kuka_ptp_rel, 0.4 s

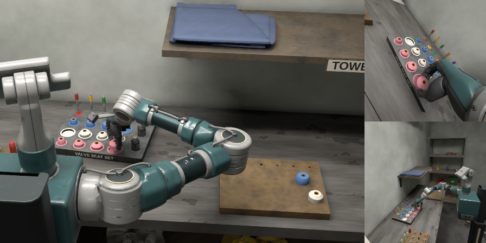R joints 81 50 -80 116 60 -66 44, 536 -73 70, 2 1 -100, 90 43 2, 34, tips 16 22 124, 24 71 126, 6 70 125, -10 43 56, -22 42 51. Torso joints 592. Base. Camera -797 -336 1058, 83 3 -56, 5 -100 2

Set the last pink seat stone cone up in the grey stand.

PTP_REL {A1 -0.91, A2 -1.51, A3 -0.23, A4 -3.18, A5 0.11, A6 1.72, A7 -2.05}
GRIP(19.1)
SET_thumb({thumb_x 0.0, thumb_y -2.3, thumb_z 0.2})
